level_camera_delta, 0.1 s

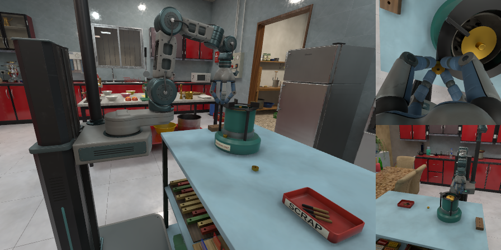R 178 139 899, 0 100 0, -10 0 -99, 19, tips 0 -19 157, 19 0 157, 0 19 156, -20 0 156. Base. Camera 374, 1 29 96, 100 -2 0

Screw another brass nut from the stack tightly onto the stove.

R499499500500527500485t500518490i473501483m500473484r526501484 B500500500
